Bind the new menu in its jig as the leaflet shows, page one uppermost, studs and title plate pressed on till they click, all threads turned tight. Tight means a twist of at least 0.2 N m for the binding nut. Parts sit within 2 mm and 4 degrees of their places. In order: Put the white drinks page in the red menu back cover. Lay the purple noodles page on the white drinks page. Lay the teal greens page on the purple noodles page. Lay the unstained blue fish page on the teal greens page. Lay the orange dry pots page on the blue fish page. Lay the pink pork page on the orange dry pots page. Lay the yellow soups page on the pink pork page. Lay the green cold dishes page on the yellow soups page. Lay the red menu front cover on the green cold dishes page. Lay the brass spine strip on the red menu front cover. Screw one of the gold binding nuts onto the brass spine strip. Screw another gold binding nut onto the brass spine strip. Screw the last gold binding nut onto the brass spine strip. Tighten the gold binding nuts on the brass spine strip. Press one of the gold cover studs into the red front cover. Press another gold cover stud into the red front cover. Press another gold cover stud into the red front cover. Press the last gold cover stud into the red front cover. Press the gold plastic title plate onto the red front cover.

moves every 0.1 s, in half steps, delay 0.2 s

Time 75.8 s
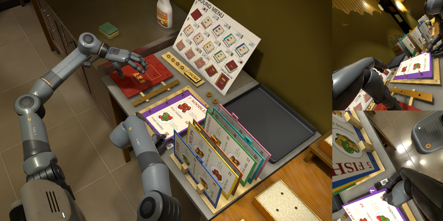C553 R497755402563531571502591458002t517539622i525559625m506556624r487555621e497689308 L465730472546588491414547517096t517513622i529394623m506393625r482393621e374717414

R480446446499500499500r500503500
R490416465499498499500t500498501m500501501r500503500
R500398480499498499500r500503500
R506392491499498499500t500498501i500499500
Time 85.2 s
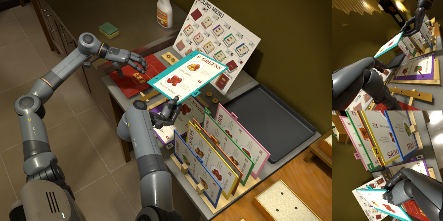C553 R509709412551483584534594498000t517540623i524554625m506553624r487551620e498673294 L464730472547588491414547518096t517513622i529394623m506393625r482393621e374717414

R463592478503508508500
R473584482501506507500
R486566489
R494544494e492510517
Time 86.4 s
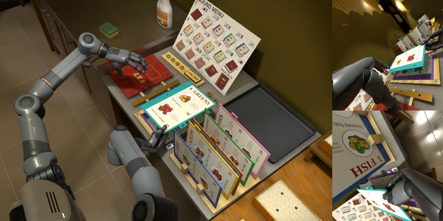C553 R499741404559486580525597498000t517540623i524554624m506553624r487551620e495679303 L465730472546588491414547518096t517513622i529394623m506393625r482393621e374717414

R501526504497498497500
R501524501497498497500
R501516499
R500510497
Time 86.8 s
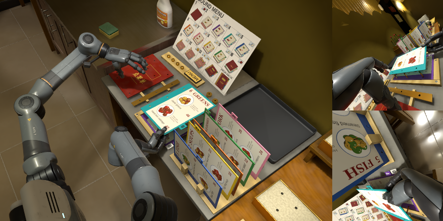C553 R499744405559487580526596496000t517540623i524554624m506553624r487551620e495681305 L464729472547588491414547518096t517513622i529394623m506393625r482393621e374717414

R500506500
R500506503
R499504501
R497504497
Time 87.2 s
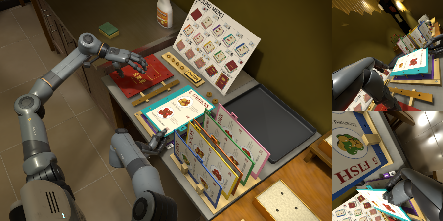C553 R499747405558488581527596495000t517540623i524554625m506553624r487551620e495683306 L464729472547588491414547518096t517513622i529394623m506393625r482393621e374717414

R499504499
R501506499
R503504500497500500500
R500502500492500503500
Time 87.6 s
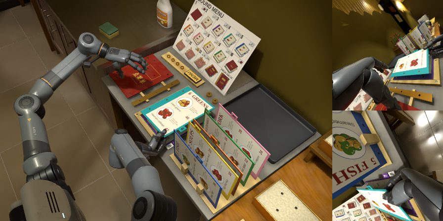C553 R499748405558488581527596495000t517540623i524554624m506553624r487551620e495683306 L464729472546588491414547518096t517513622i529394623m506393625r482393621e374717414

R499500501489502506500
R501500501489504506500
R501500501487502504500
R501500501486502506500
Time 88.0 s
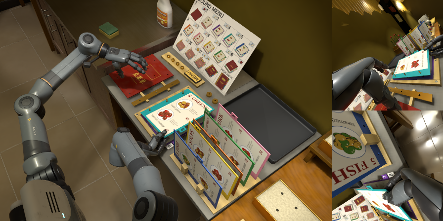C553 R499749405558493581525596490000t517540623i524554625m506553624r487551620e495684306 L464729472547588491414547518096t517513622i529394623m506393625r482393621e374717414

R500502500485504507500t507538478m500493497
R500504500482506510500
R500506500480506511500
R499506501480504511500
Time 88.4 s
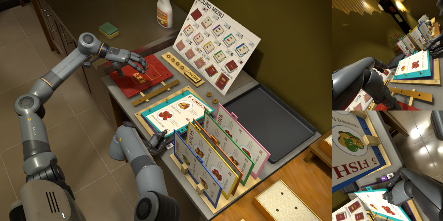C553 R499750406560505580520596479000t517540623i524554625m506553624r487551620e496685307 L464729472547588491414547518096t517513622i529394623m506393625r482393621e374717414

R500506503480504511500
R501506501482504510500
R500504500485504507500
R500502500489504506500t506536479
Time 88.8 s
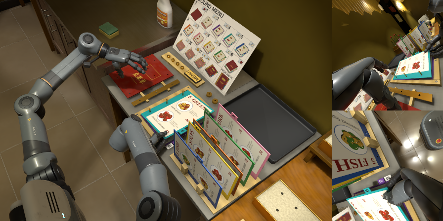C553 R499752406562522575511592463000t517541623i524555625m506553624r487551620e497689308 L464729472547588491414547518096t517513622i529394623m506393625r482393621e374717414

R500502500
Ri498475486
hold
hold
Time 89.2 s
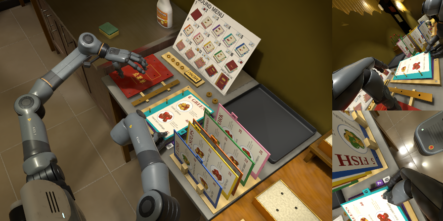C553 R499753406562531572506589456000t517541623i524555625m506553624r487551620e497691310 L464730472546588491414547518096t517513622i529394623m506393625r482393621e374717414

R500498500499500501500
hold
hold
hold
R500500500499502499500e504510501
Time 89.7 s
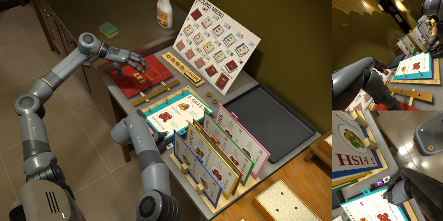C553 R499753406562532572506589455000t517542623i524555625m506553624r487551621e497691310 L464729472547588491414547518096t517513622i529394623m506393625r482393621e374717414

R501502499e520534503
Re533554501
R501502499e533562501
Re527568504
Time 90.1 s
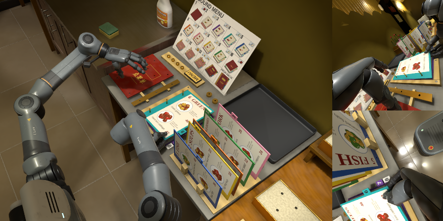C553 R499753406563532571506589455000t517542623i524555625m506553624r487551620e499694310 L464729472547588491414547518096t517513622i529394623m506393625r482393621e374717414

R499502499e523570503
R500502500499500499500t505533482i498475487e516572504
R500502500500500500500t502517493i499488495m500496498r500498499e509552503
Rt500499500i500501500m500500501r500501500e503522500
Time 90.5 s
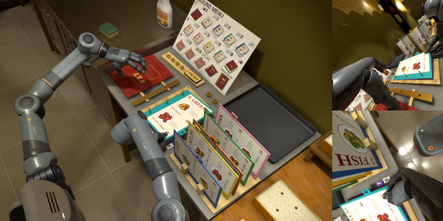C553 R499753406563532571506589455000t517542623i524555625m506553624r487551620e505709310 L464729472547588491414547518096t517513622i529394623m506393625r482393621e374717414

Rm500501500
R500498500t500499500i500501500m500501500r500502500
R494498489t500498500i500501500m500502499r500502500
R486498469t500497499i500502499m500503499r500503500
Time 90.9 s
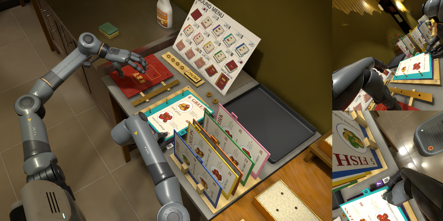C553 R499754406562532571506589455000t518540623i524557625m506554625r487552621e507716310 L465730472546588491414547518096t517513622i529394623m506393625r482393621e374717414

R478494451t500497499i500503499m500503499r500503500
R471486438t500498500m500502500e522472474
R480470427497492492500e528454463
R499452418494482480500t500499501i500499500m500501500r500503500
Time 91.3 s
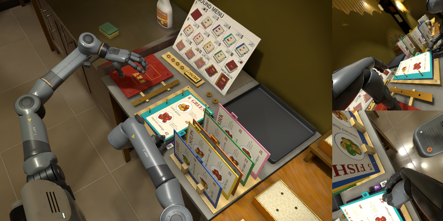C553 R497753401562532571506589455004t518538622i525560625m506557624r487555621e509715308 L464730472546588491414547517096t517513622i529394623m506393625r482393621e374717414

R519442415494472472500t500499501i500498500m500501500
R533438415494464466500
R540436416493462462500t499499500r500501500
R539436418491462460500
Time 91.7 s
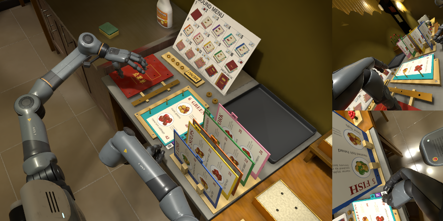C553 R495743383556526579523587455008t517535623i525561625m506559624r486558621e517705296 L464730472547588491414547517096t517513622i529394623m506393625r482393621e374717414

R539436418491460460500
R540434419493460462500
R545434420493460462500e510494333
R549436425493460462500
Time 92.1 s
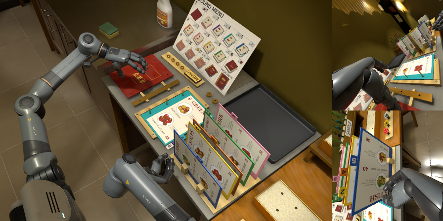C553 R503729366537516592559572464008t517535623i525560625m506559624r486559621e526695270 L464730472547588491414547518096t517513622i529394623m506393625r482393621e374717414

R557436430493460462500
R567434440493460462500
R573432448493460462500
R576432451494458460500
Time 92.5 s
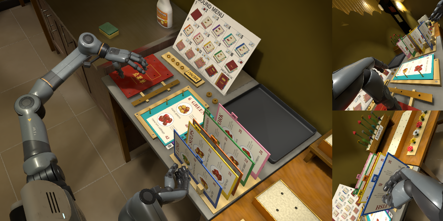C553 R513716350512515598585550482008t516534623i525560625m506559624r486559621e524695232 L465729472547588491414547518096t517513622i529394623m506393625r482393621e374717414

R572438456495462465500
R563444461497468469500
R558450467497472472500
R555456470497474475500
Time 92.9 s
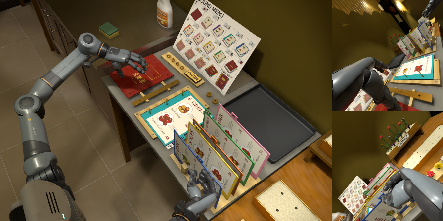C553 R526704340490520597596526504008t516534623i525560625m506559624r486559621e507699204 L464729472547588491414547518096t517513622i529394623m506393625r482393621e374717414

R553462471497474475500
R552466470497474475500
R549482473498476476500
R542528477498480482500
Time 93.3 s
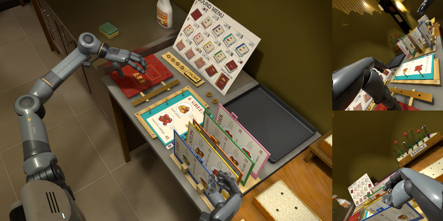C553 R538693333473528592596506527008t516534623i525560625m506559624r486559621e502700199 L464729472547588491414547518096t517513622i529394623m506393625r482393621e374717414

R534564483498486487500
R518560490
R507540496
R501532499
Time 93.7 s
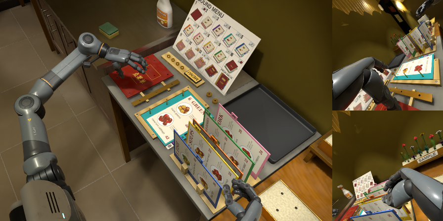C553 R546696327464534587592494540008t516534623i525560625m506559624r486559621e502703198 L464729472547588491414547518096t517513622i529394623m506393625r482393621e374717414

R501530499
R501530499
R503530500
R501530501501498499500e506518497
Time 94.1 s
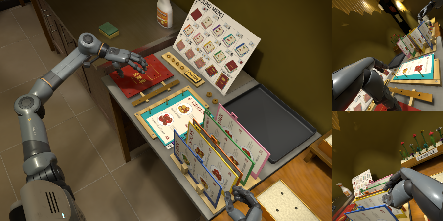C553 R548705326463534587591493541008t516534623i525560625m506559624r486559621e501704197 L464729472547588491414547518096t517513622i529394623m506393625r482393621e374717414

R500536500e510534496
R504544496500500500500e508538494
R504530496e504524496
R501510499e501508499
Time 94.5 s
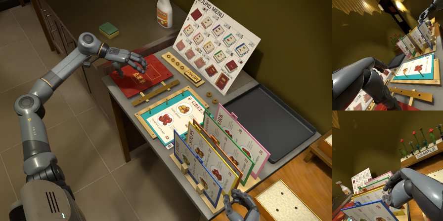C553 R548712326463534586590492542008t516534623i525560625m506559624r486559621e502707196 L464729472547588491414547518096t517513622i529394623m506393625r482393621e374717414

Re500500500
hold
hold
hold
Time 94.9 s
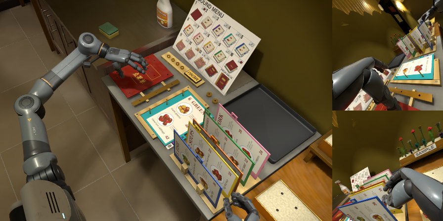C553 R549716326463534587591492542008t516534623i525560625m506559624r486559621e502710196 L464729472547588491414547518096t517513622i529394623m506393625r482393621e374717414

R493504510
R485508521497500500500e516508510
R480510528e520512511
R483510528e521514513
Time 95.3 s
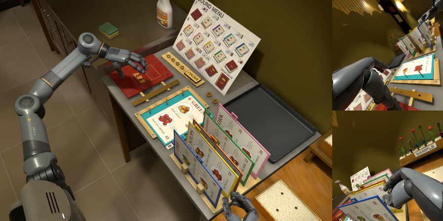C553 R547716327463534586590492542008t516534623i525560625m506559624r486559621e503710196 L464729472547588491414547518096t517513622i529394623m506393625r482393621e374717414

R485510527e518506513
R486510523499500501500
R487510521499500504500
R492508520499500504500
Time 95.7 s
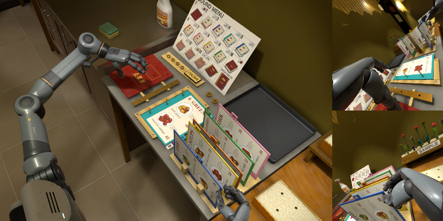C553 R544719333463535586591493542008t516534623i525560625m506559624r486559621e507713199 L465729472546588491414547518096t517513622i529394623m506393625r482393621e374717414

R496504513
hold
hold
R500500497
